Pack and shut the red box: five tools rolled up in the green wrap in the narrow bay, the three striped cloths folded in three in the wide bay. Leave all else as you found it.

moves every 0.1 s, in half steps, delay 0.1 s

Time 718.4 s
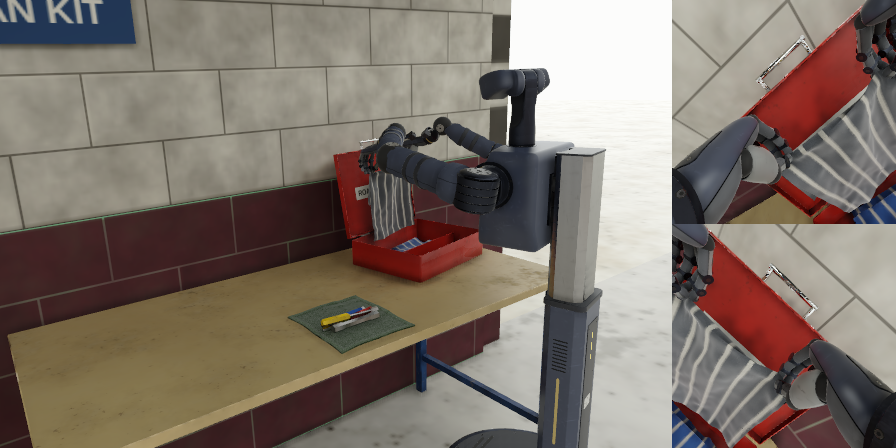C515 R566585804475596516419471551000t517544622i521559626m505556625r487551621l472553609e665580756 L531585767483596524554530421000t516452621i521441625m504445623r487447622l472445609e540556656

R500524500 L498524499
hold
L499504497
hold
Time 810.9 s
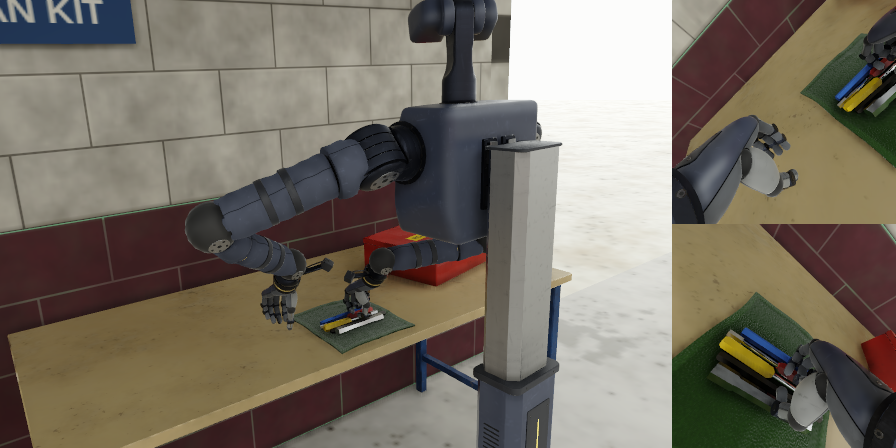C515 R509667619500600500441500581009t518530606i518564607m506543573r490540562l478540557e602609616 L462648576499600502543503410030t515476624i521430625m504430626r487431622l473428609e441561489

Rr500500502
Rr500500502
Rl500499501
hold
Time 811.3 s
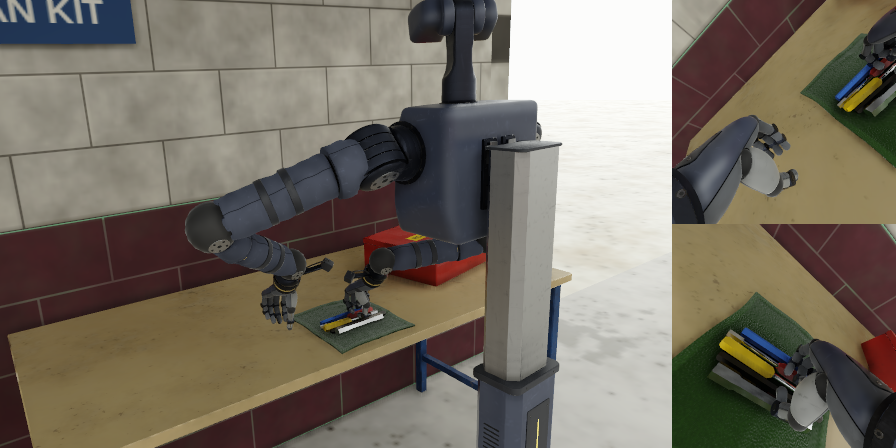C515 R509667619500600500441500581009t518530606i518564607m506544574r490540565l479540559e602609616 L462648576499600502543503410030t515476624i521430625m504430626r487431622l473428609e441561489

hold
hold
R500488500
R502474501
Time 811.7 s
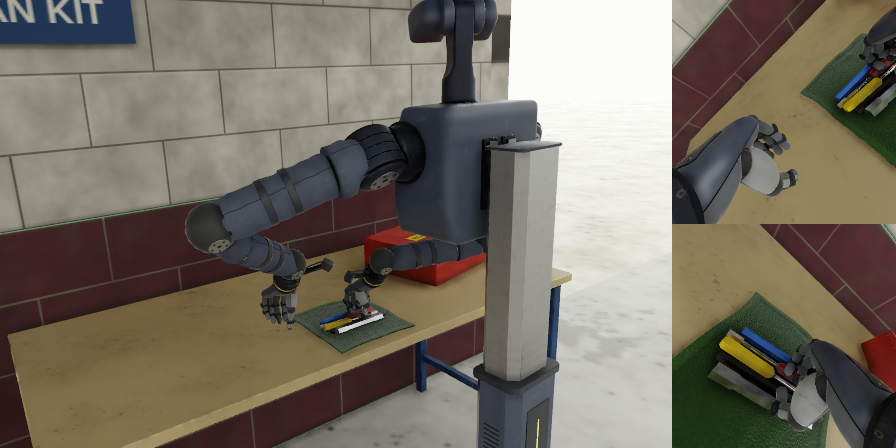C515 R509667619500600500441500581009t518530606i518564607m506544574r490540566l478539560e602609616 L462648576499600502543503410030t515476624i521430625m504430626r487431622l473428609e441561489

R506466501500498500500
R512464503
R525470505500494500500e523488523
R534478509501490498500
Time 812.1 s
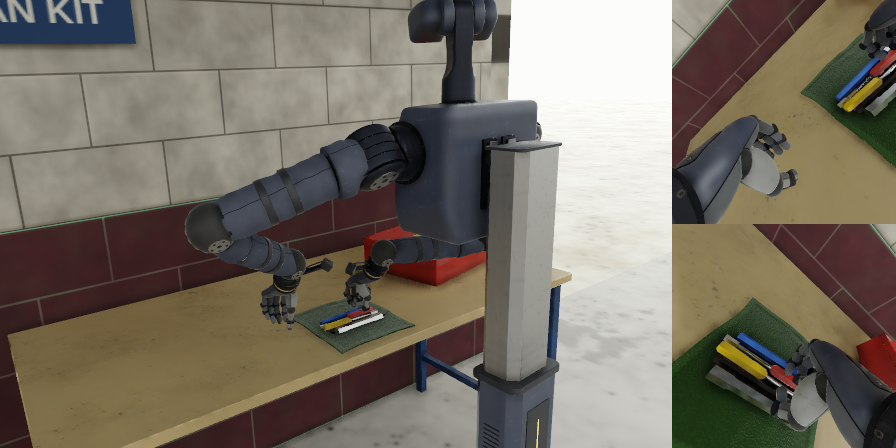C515 R510660619500600500441500581009t518530606i518564607m506544574r490540566l478539560e604608618 L462648576499600503543503410030t515476624i521430625m504430626r487431622l473428609e441561489

R541484510500490500500
R543486509500490500500
R545486510500490500500
R544484512500490500500
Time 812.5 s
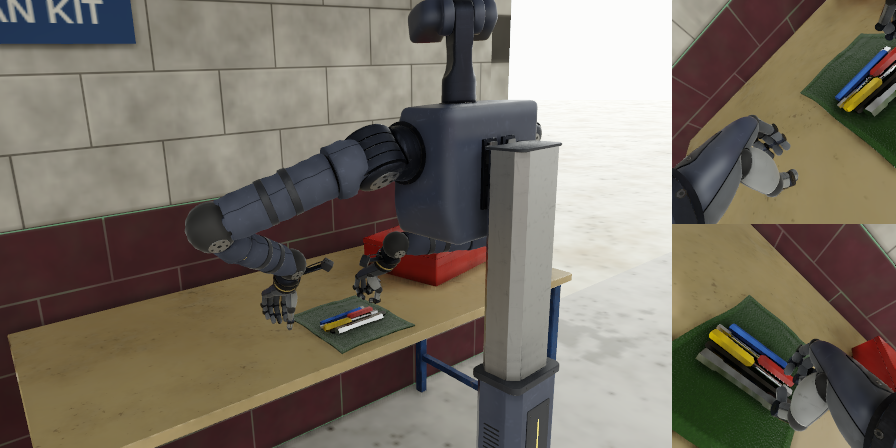C515 R518656621500600500435500576009t518530606i518564607m506544574r490540566l478539560e613605623 L462648576499600502543503410030t515476624i521430625m504430626r487431622l473428609e441561489

R544486512500488500500
R544486512500488500500
R541488510500490500500
R534488509500492500500e535474519
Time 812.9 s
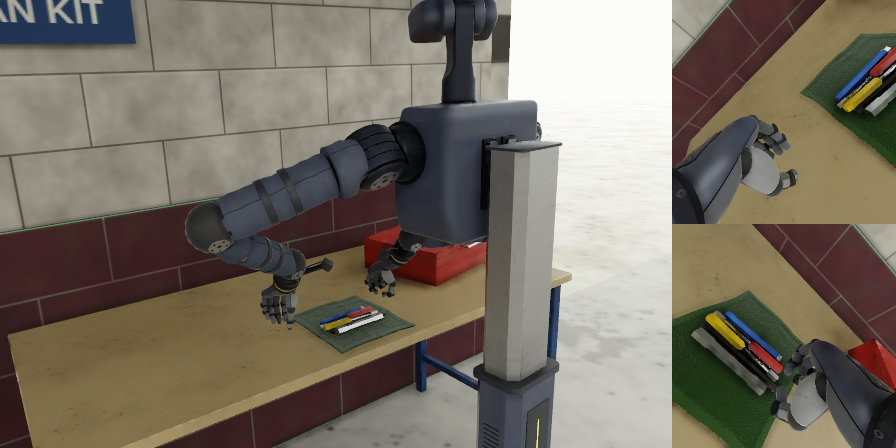C515 R528653624500600500429500570009t518530606i518564607m506544574r490540566l478539560e624600627 L462648576499600503543503410030t515476624i521430625m504430626r487431622l473428609e441561489

R526492506
R519494504500496500500
hold
hold
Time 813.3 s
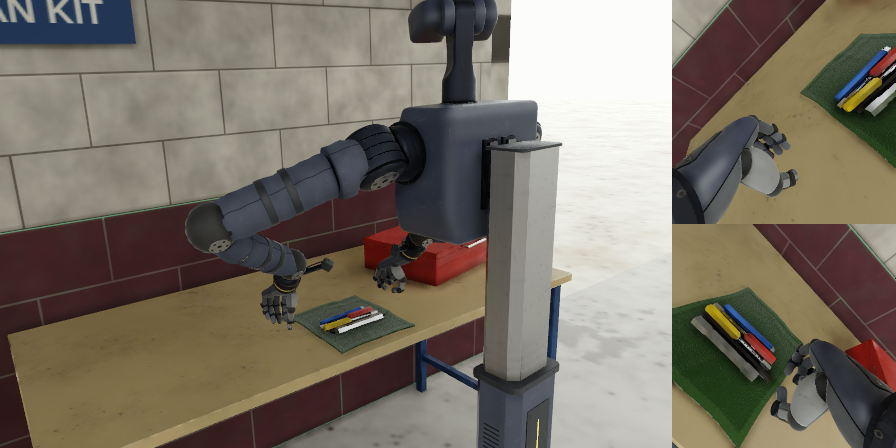C515 R534651625500600500426499567009t518530606i518564607m506544574r490540566l478539560e631595630 L462648576499600502543503410030t515476624i521430625m504430626r487431622l473428609e441561489

hold
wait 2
R499500502
hold
hold
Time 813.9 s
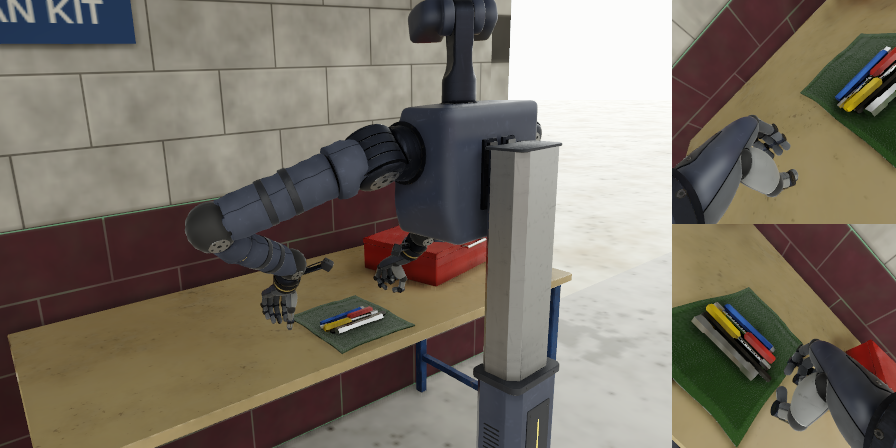C515 R534651625500600500425500567009t518530606i518564607m506544574r490540566l478539560e631595630 L462648576499600502543503410030t515476624i521430625m504430626r487431622l473428609e441561489

R500500500
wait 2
Rt500497504i499504506m500500504r500500501
Rt500487514i497516516m499503521r500499514l501499504
Rt501472517i499530516m498525542r498511539l501500525
Rt499469512i502532508m497548543r497544552l497524545
Rt499474503i505521500m499556526r497560538l493555539
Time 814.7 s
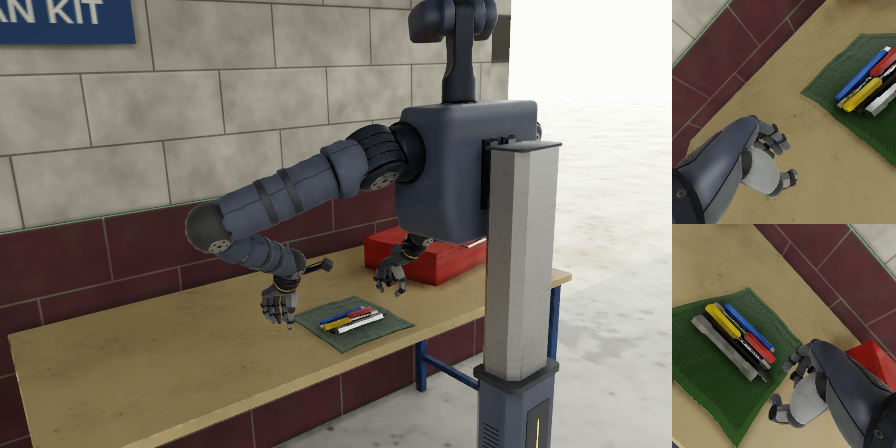C515 R534651625500600500425500567036t518515620i515584624m505548599r490539585l479536569e631595630 L462648576499600502543503410030t515476624i521430625m504430626r487431622l473428609e441561489

Rt497486499i505506500r500548514l493558516
Rt498493498i503504499m501518500r501526500
Rr500512498l500513495
Rt499498500l500508496
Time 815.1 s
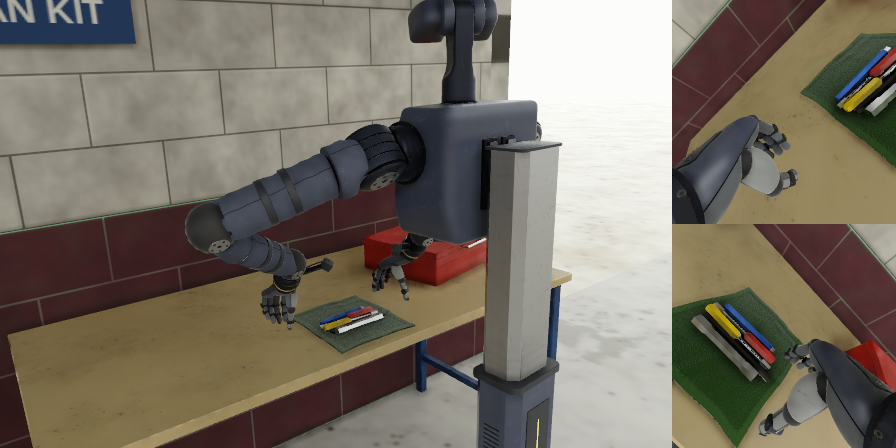C515 R534651625500600500425500567096t516490623i521605625m504604625r488601623l472596606e631595630 L462648576499600502543503410030t515476624i521430625m504430626r487431622l473428609e441561489

hold
Ri500503499
hold
hold
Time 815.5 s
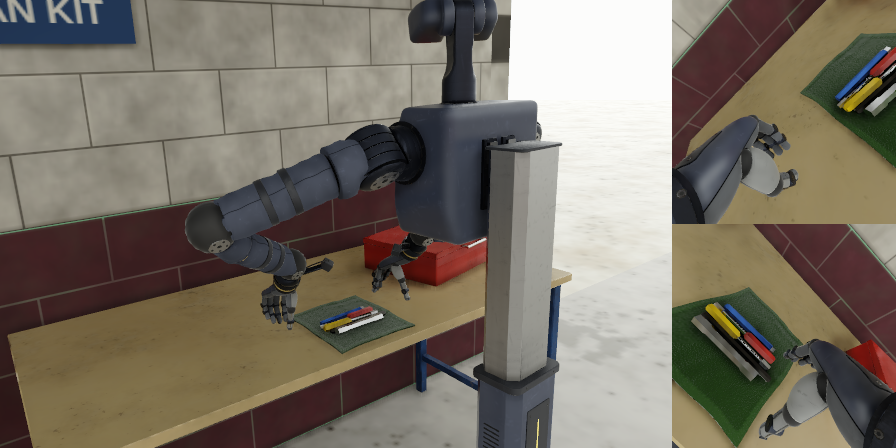C515 R534651625500600500425500567096t515488623i521603625m504606625r487607621l472604603e631595630 L462648576499600502543503410030t515476624i521430625m504430626r487431622l473428609e441561489

hold
R491500499500502500500t500510501i500495501m500494500r500495500l500497502
R481500500500504500500t500517501i500488501m500487500r500488500l500491505
R471500501500504500500i500489500m500487500r500488500
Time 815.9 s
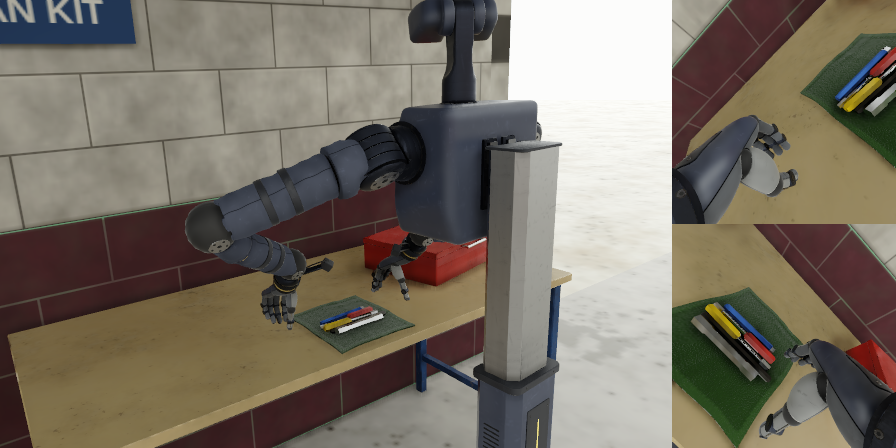C515 R533651625500600500426500567096t515491624i521603625m504605625r487605622l472604603e630596630 L462648576499600502543503410030t515476624i521430625m504430626r487431622l473428609e441561489

R466500503502504501500t500513500i500492499m500487500r500488500l501491504
R464500502502506501500t500514500i500491499m500488500r500488500l501491503
R462500501500506500500t500514500i500488500m500488500r500488500l500490502
R462500501500506500500t500512500i500488500m500488500r500488500l500488501
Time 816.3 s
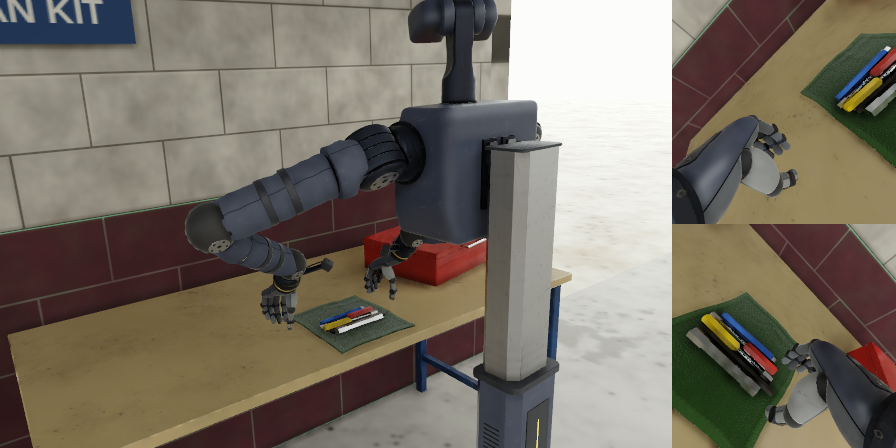C515 R526651626499600501428499570062t515510624i521589625m504587625r487588622l473591608e623599629 L462648576499600502543503410030t515476624i521430625m504430626r487431622l473428609e441561489

R464500502502506501500t500503500i500488500m500489500r500488500l500489500
R464500502501506503500t500501500i500495500m500495500r500495500l500491500
R464500502500506500500t500501500i500495500m500496500r500495500l500496500
R464500502500506500500t500502500l500498500e460506497
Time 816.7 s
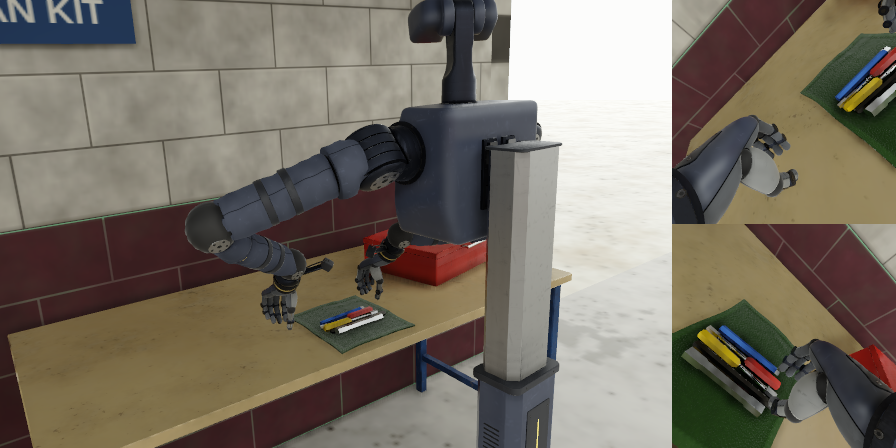C515 R518651626499600501431498573039t515519624i521574625m504573625r487574622l473576609e615602627 L462648576499600502543503410030t515476624i521430625m504430626r487431622l473428609e441561489

R462498501502506501500m500499500l500499500e462504498
R464500502502506501500t501509498i500494499m500497499
R464500502502506501500t500502500i500498500m500499500
R464500502502506501500t500499500i500501500
